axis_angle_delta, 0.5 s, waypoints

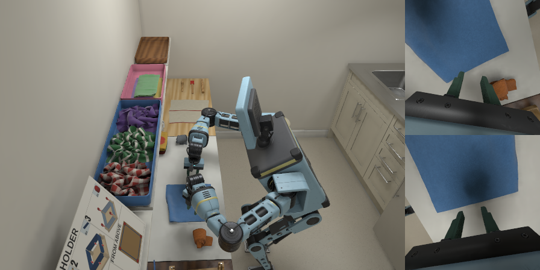R 498 -84 85, 9 1 -100, 100 -2 9, 39. L 503 167 96, 6 0 -100, -74 67 -5, 38. Base. Camera 520 1128 1348, -5 -78 -62, -100 5 2

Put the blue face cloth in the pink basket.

right position: 2.3 0.9 -1.6; rotation: 0.09 1.00 0.00 4.9
left position: 2.1 -0.8 -2.8; rotation: -0.04 0.09 1.00 34.9
base: 0.0 0.0 0.0
